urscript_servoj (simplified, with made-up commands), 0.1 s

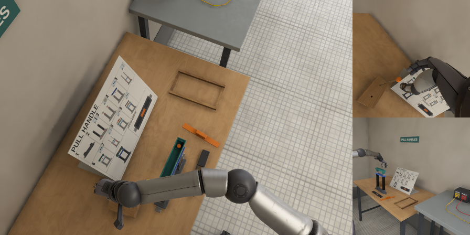R joints 105 4 66 56 -88 -51 42, 651 82 267, 0 0 -100, 97 26 0, 32, tips 13 17 104, 20 62 106, 5 62 105, -8 34 55. Torso joints 783. Base. Camera 386 81 1349, 22 -30 -93, -78 -62 1
servoj([1.8397, 0.0651, 1.1522, 0.9814, -1.5421, -0.8824, 0.7396])
rq_move(153)
set_thumb([0.013, 0.017, 0.104])
set_index([0.020, 0.062, 0.106])
set_middle([0.005, 0.062, 0.105])
set_ring([-0.008, 0.034, 0.055])
set_torso([0.783])
set_base([0.000, 0.000, 0.0000])

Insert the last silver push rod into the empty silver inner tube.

servoj([1.8285, 0.0475, 1.1459, 0.9621, -1.5454, -0.8719, 0.7438])
set_base([0.000, 0.000, 0.0001])
